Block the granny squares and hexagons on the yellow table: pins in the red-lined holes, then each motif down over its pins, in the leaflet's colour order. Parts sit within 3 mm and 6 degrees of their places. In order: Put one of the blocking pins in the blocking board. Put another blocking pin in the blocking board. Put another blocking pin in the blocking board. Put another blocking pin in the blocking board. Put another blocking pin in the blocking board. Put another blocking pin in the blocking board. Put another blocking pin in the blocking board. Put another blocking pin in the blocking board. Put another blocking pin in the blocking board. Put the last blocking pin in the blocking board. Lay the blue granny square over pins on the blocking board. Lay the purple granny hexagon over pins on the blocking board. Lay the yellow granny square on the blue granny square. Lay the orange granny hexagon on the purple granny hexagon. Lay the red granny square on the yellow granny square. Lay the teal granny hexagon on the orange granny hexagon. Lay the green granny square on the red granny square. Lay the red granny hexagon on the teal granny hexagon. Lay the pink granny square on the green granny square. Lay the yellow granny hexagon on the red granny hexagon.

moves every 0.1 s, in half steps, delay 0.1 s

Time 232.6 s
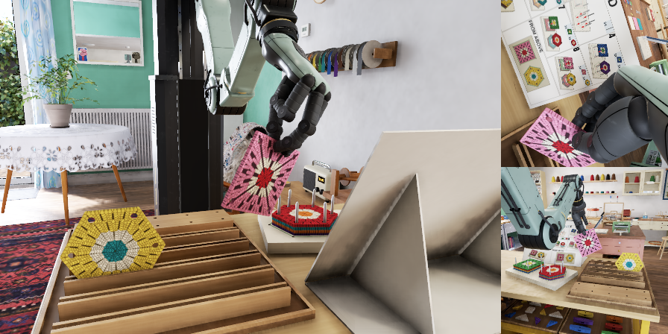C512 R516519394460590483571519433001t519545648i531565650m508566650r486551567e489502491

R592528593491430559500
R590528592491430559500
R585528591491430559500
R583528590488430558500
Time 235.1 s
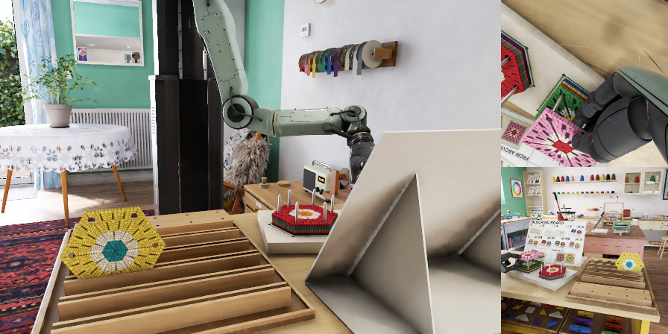C512 R576552453505505400502600505001t519545648i531565650m508566650r486551567e496515535

R496502500
R495502504
R498500507
R500500506
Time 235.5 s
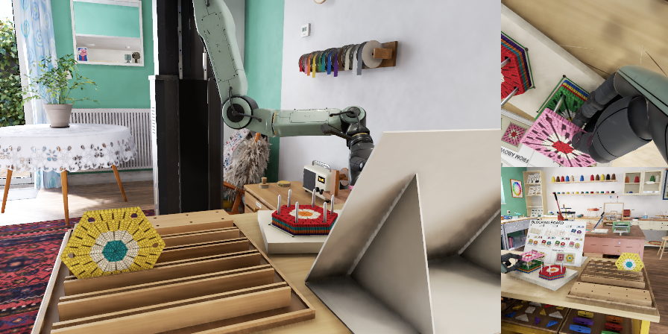C512 R576552452505506400502600506001t519545648i531565650m508566650r486551567e496515535

R504500505
R505500502
R506500498
R505502496
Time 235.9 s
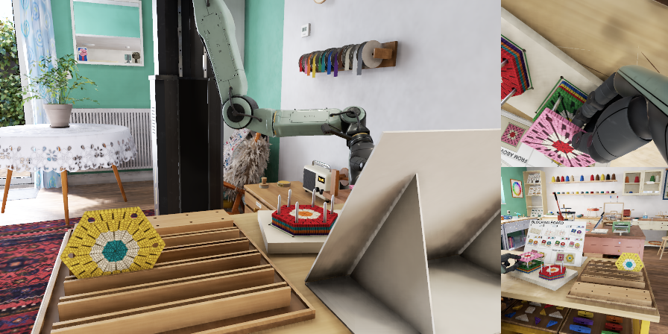C512 R576552454505505400502600506001t519545648i531565650m508566650r486551567e496515535

R502502495
R500500494
R496500495
R496502500
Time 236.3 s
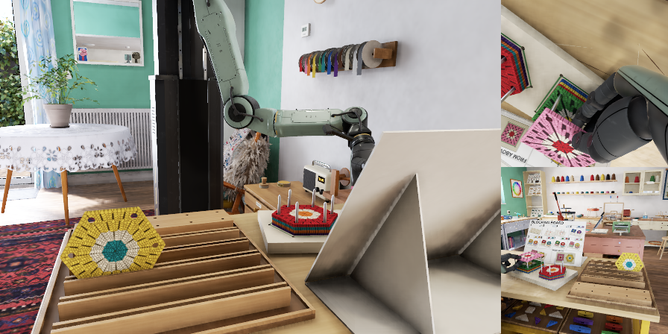C512 R577553452505505400502600506001t519545648i531565650m508566650r486551567e497515534

R497506503
R500508504
R499510503
R500506500
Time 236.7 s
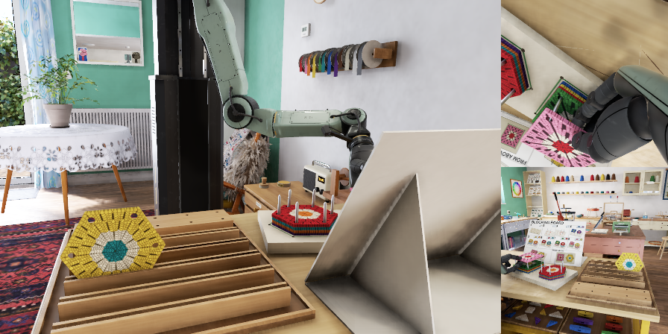C512 R576554453505505400502600506001t519545648i531565650m508566650r486551567e497515535

hold
Ri498493497m500496498
hold
hold
